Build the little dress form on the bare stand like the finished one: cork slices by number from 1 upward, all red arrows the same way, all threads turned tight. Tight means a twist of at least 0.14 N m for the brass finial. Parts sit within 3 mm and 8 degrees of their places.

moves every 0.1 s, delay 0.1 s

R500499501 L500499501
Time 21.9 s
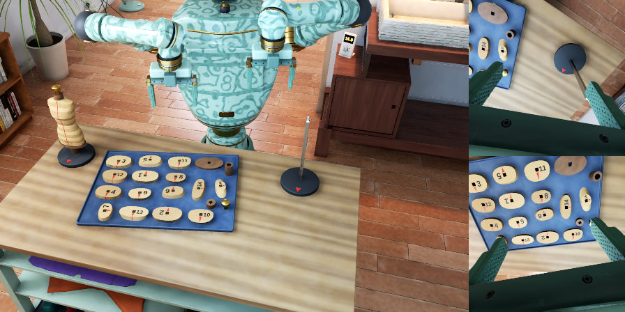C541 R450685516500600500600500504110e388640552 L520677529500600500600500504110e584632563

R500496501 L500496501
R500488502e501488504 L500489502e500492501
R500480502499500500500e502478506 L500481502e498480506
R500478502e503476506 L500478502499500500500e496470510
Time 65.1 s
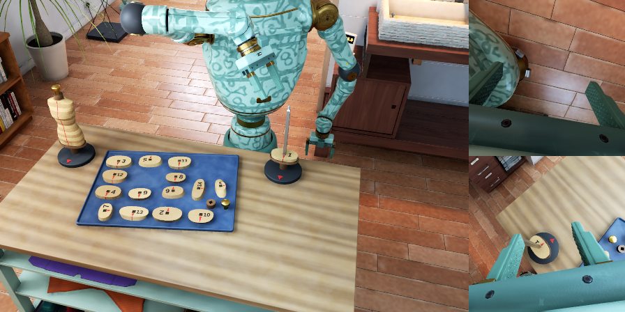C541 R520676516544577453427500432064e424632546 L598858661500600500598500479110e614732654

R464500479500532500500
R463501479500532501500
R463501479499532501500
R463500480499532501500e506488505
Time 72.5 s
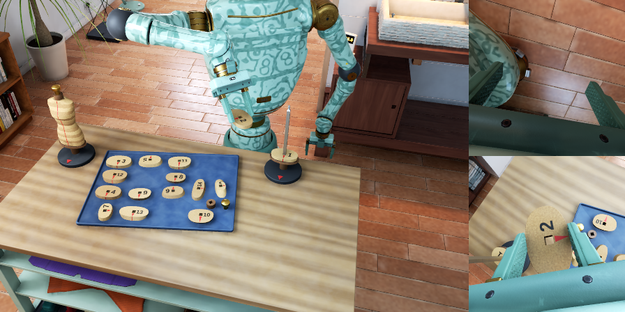C541 R503688507538576448419499441054e412637551 L599858661500600500598500479110e614733654

R545489524501469500500
R551498528501470499500
R552507529500475499500e532498481
R548512527500480499500
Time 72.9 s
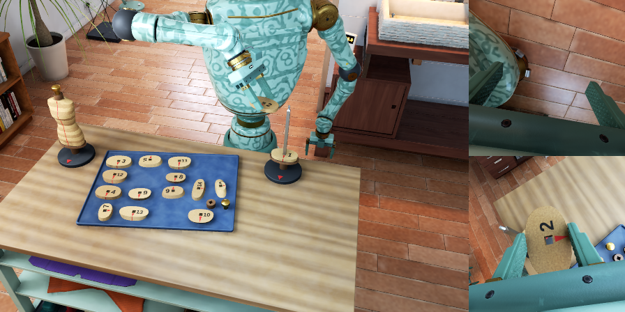C541 R520684516555577467449500414054e419637547 L599858661500600500598500479110e614733654

R537511521501486499500
R524509514501491500500
R512505507501495500500
hold
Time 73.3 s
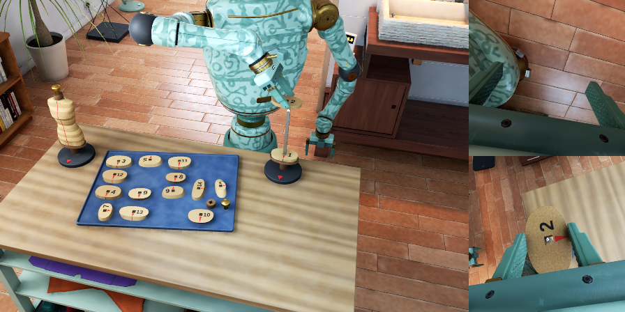C541 R537688526561577481470500404054e431637541 L599858661500600500598500479110e614732654

hold
hold
R500501499
R501503500
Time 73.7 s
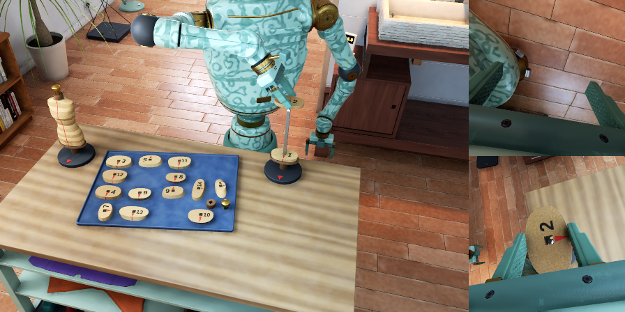C541 R538689526562577482472500404054e432637540 L599858661500600500598500479110e614732654

R501508500
R500512500
R500514500
R500516500
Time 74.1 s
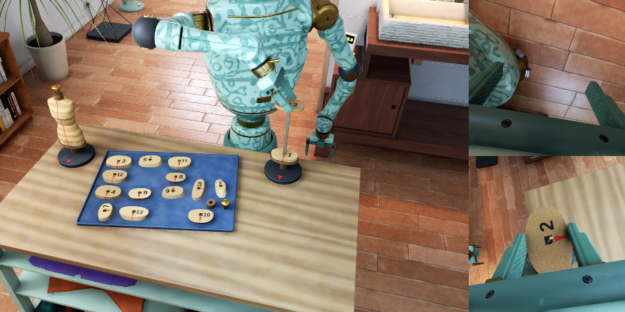C541 R538692526562577482472500404054e433639539 L599858661500600500598500479110e614732654

R500524501
R499535500e504514494
R500544499
R500550499
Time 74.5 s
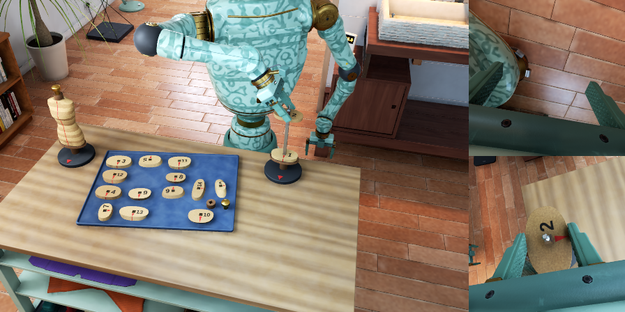C541 R538703526562577483472501404054e434643537 L599858661500600500598500479110e614732654

R500553499499500500500
R499552499
R499545499e505530495
R499536499e505524497
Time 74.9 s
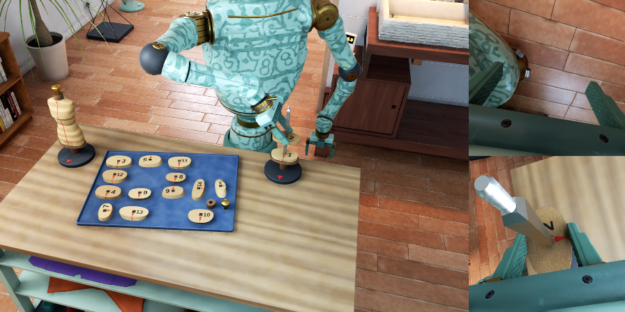C541 R538726526562577483472500404054e437658533 L599858661500600500598500479110e614732654

R499525499e503519499
R499515499e501513500
R499506499e501505500
R500502499e502499499
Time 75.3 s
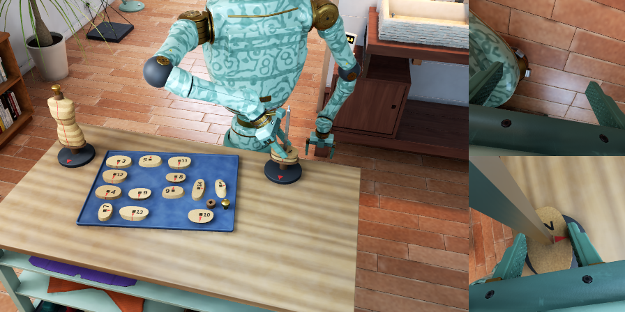C541 R538738526562577482472500404054e438666532 L598858661500600500598500479110e614732654

Re500498499
hold
hold
R499499499500500500512
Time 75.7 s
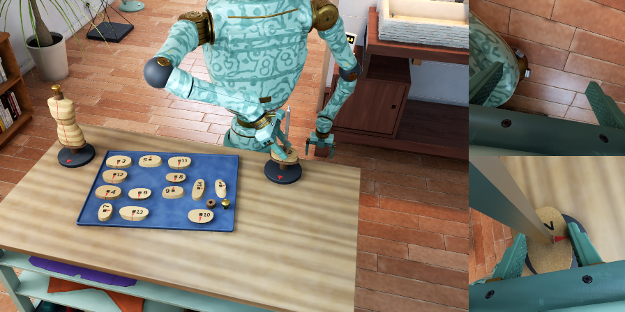C541 R538739526562577482472500404054e438667532 L599858661500600500598500479110e615733654

hold
R500499500
hold
R499497501
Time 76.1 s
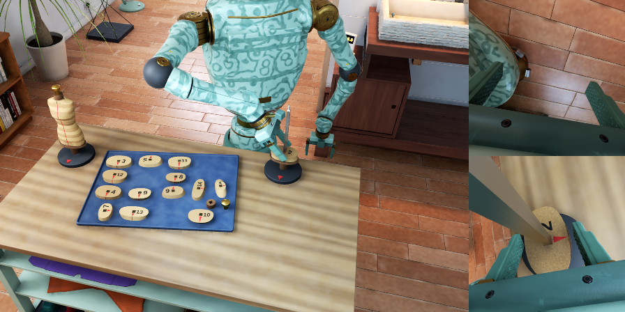C541 R538739526562577483472500404066e438667532 L599858661500600500598500479110e615733654

R491491503
R481483504500501500500
R467477504500502500500
R455476502500504500505e453483521
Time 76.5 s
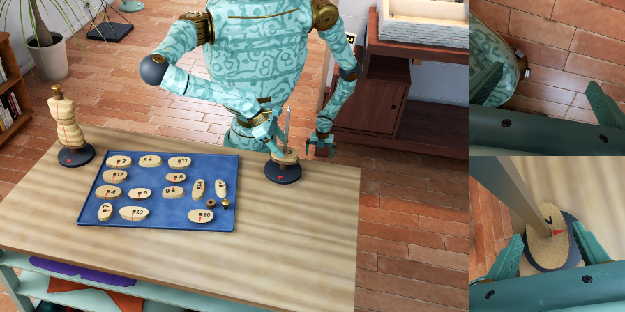C541 R534735527562577482472500404066e433664534 L599858661500600500598500479110e615733654

R445488493500509500500e450490527
R440503484500513500508e448502532
R438510479500515500500e449512537
R437511478500515500503e454515541
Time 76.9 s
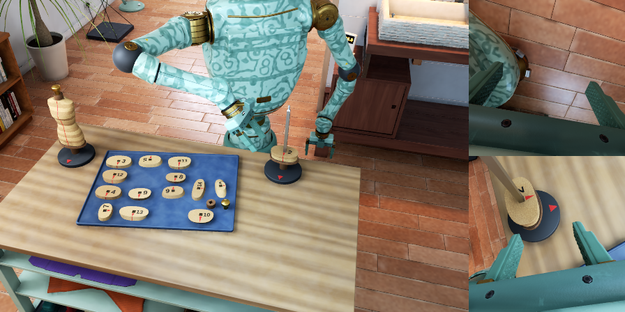C541 R511730524559576474460500408074e412661545 L598858661500600500598500479110e614733654

R437511479501515500500
R437511479501516500503
R437511479500516501500
R437511479500515501504
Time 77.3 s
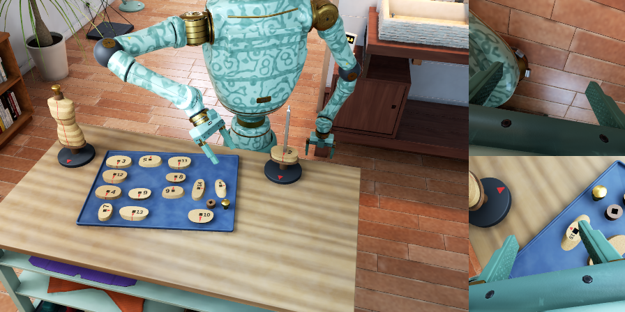C541 R479735514551576460437501422080e390667569 L599858661500600500598500479110e614732654

R437510479500515500500
R436510478500515500503
R437510478500515501500
R437510479500516501503
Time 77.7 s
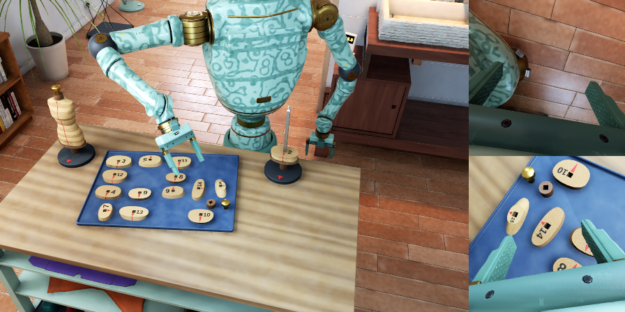C541 R455739505542577451423501436087e385669580 L599858661500600500598500479110e614732654

R437510479500516500500
R437510479499515500503
R440510480499514501500
R446508481500513501500
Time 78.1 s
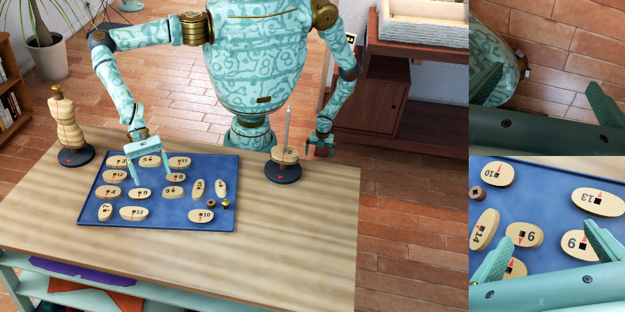C541 R423745495527576442409500458093e383670587 L599858661500600500598500479110e614732654

R459506486500511500500
R473504491500507500500
R486502495500503501500
hold
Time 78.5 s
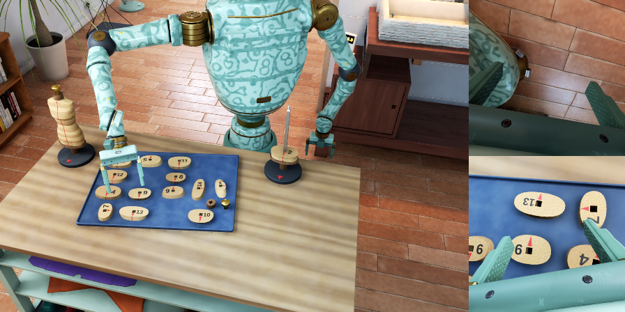C541 R408747490519577439405500470093e383670586 L599858661500600500598500479110e614732654

hold
hold
hold
hold
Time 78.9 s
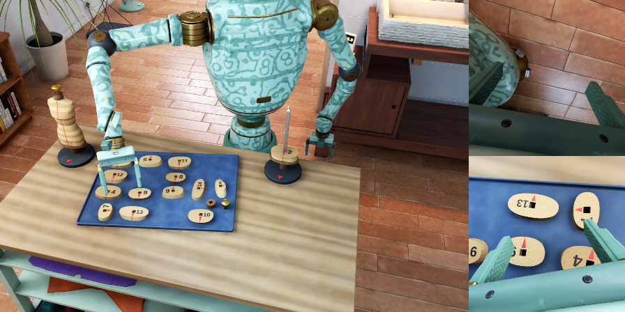C541 R407747490518577439404500471093e383670585 L599858661500600500598500479110e614732654

R501500500
hold
hold
hold
B500503496
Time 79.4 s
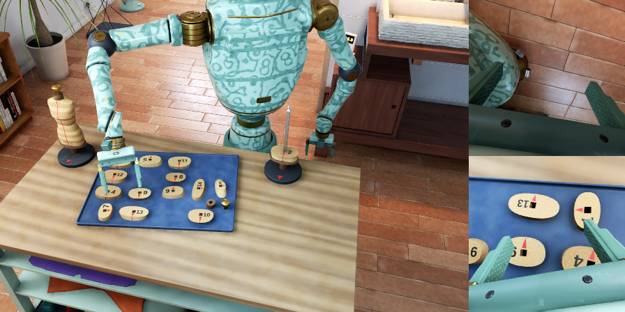C541 R407747490518577439404500471093e383670585 L599858661500600500598500479110e614732654

B502510483
R501499501 B504519467
B506528452
B508535441
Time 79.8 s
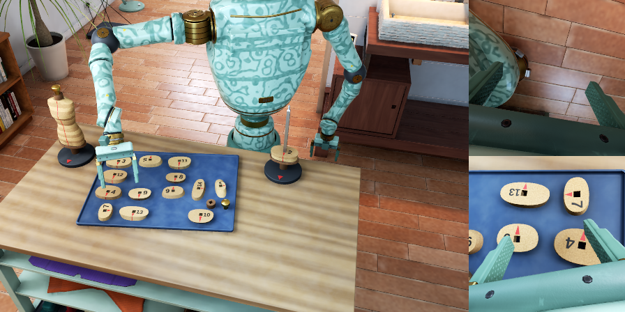C541 R401748501513577437402500480093e387670598 L608858653500600500596500470110e623732645

B509538436
B508538437
B507534442
B506528453
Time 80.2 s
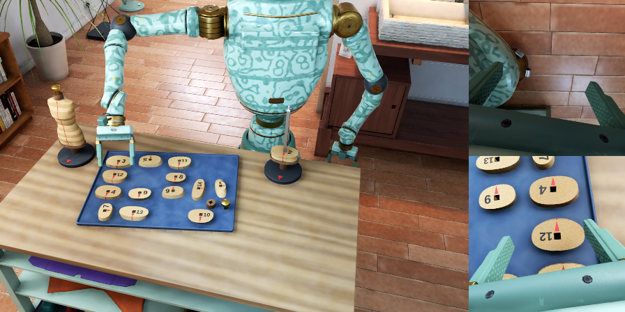C541 R395747522502577436400500497093e395670617 L624858637500600500589500455110e636732629

B504519468
B502509485
hold
hold
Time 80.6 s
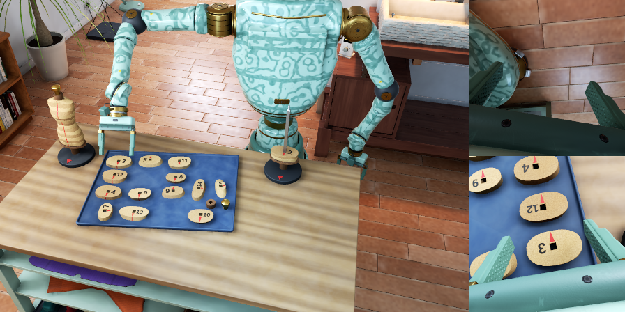C541 R392747532496577436400500505093e402670630 L630858628500600500585500447110e643732617

hold
hold
hold
hold
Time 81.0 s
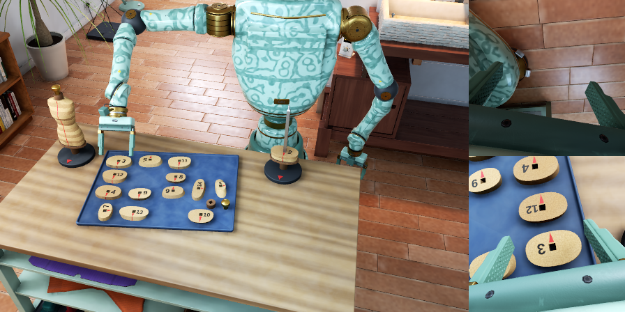C541 R392747532497577436400500505093e402670630 L630858628500600500585500448110e643732617

R500505503
R501510505
R501513503
R501515501
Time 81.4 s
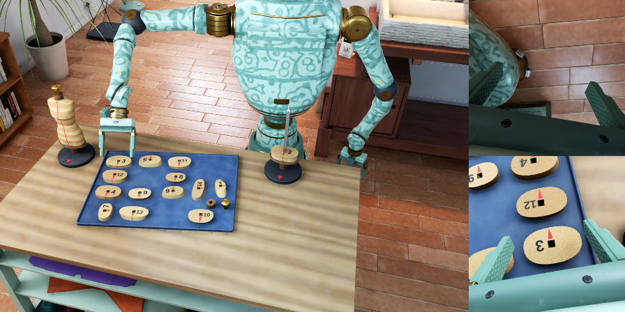C541 R392751533497577436400500505093e402670629 L630858629500600500585500448110e643732617

R500514501
R499511501
R500506500
R500502500
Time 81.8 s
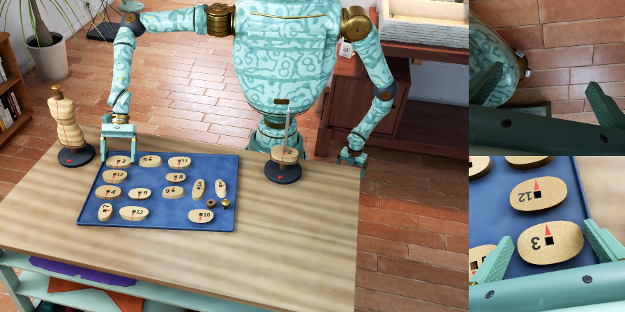C541 R392756533497577436400500505093e402671626 L630858628500600500585500448110e643732617

hold
R500499500500501500488
hold
hold
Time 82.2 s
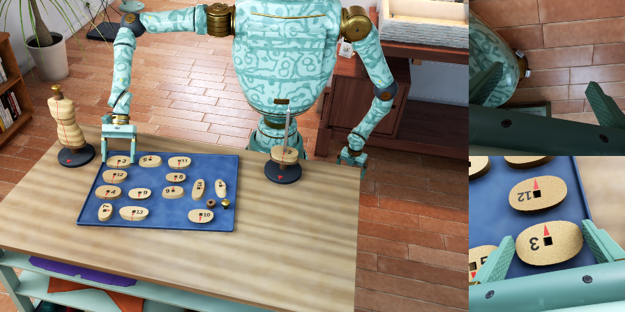C541 R392756533496577436400500506088e402671626 L630858628500600500585500448110e643732617

hold
R500500501500499500493
hold
R500500500500500500504
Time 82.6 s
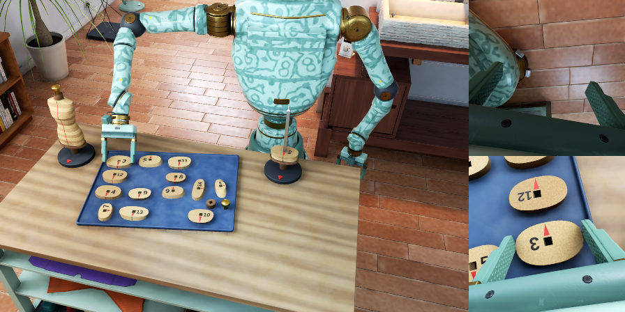C541 R392756534497577436400500505088e402671626 L630858628500600500585500448110e643732617

hold
hold
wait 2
R500487500
R504476499500501500500
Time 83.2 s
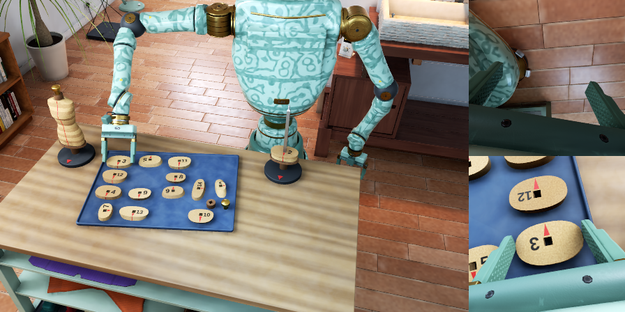C541 R392756534497577436400500505088e402670627 L630858628500600500585500448110e643733617

R522472496500503499500
R539473492500504500500
R550473488500506500500
R555474487500507500500
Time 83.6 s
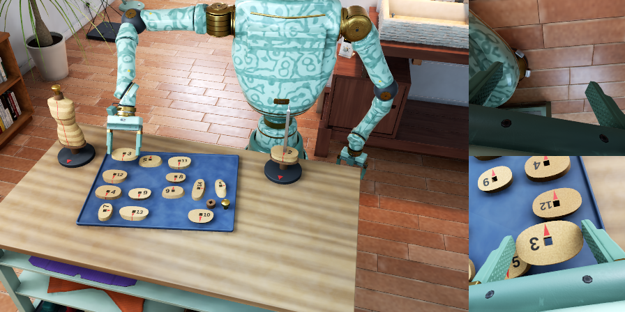C541 R401745532494577436400500509088e402670631 L630858629500600500585500448110e643732617

R557475487500506500500
R557475487500506500500
R557475487500507500500
R557475487500507500500e507491450
